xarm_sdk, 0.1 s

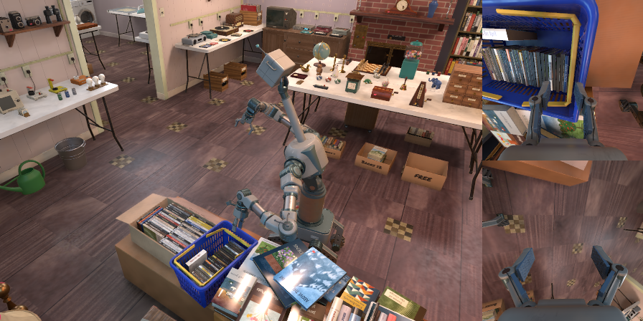R 540 -71 588, 36 0 -93, 93 0 36, 96. L 338 479 264, 9 24 -97, -31 -92 -25, 43. Base. Camera -206 1708 1637, 32 -76 -56, -92 -39 0
right.set_servo_cartesian([540.3, -70.5, 588.4, 158.7, 0.1, 90.0])
right.set_gripper_position(850)
left.set_servo_cartesian([338.3, 478.8, 263.6, -165.4, -0.6, -18.8])
left.set_gripper_position(378)
base.move(0.0, 0.0, 0.0)

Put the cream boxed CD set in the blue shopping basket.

right.set_servo_cartesian([540.5, -70.6, 588.4, 158.7, 0.1, 90.0])
left.set_servo_cartesian([349.4, 478.4, 284.7, -165.5, -0.5, -18.7])
left.set_gripper_position(731)
base.move(0.0, 0.1, 0.0)
